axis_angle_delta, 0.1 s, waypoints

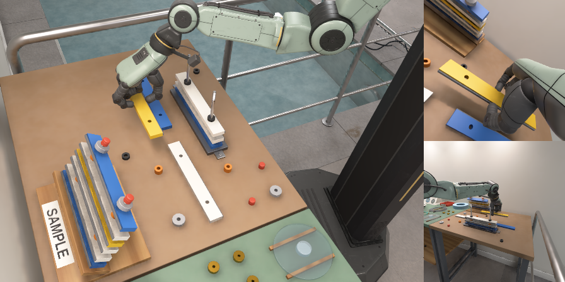R 698 -84 63, 1 0 -100, 97 24 1, 17, tips 23 31 129, 23 80 130, 8 54 76, -13 51 68. Base. Camera 733 692 812, -20 -63 -75, -98 20 9

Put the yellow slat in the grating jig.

position: -2.7 0.2 3.9; rotation: 0.80 0.58 0.12 0.5; gripper: 0.2; thumb: 0.1 0.4 -0.2; index: 0.1 -0.6 -0.2; middle: 0.0 0.0 0.0; ring: 0.0 0.1 -0.1
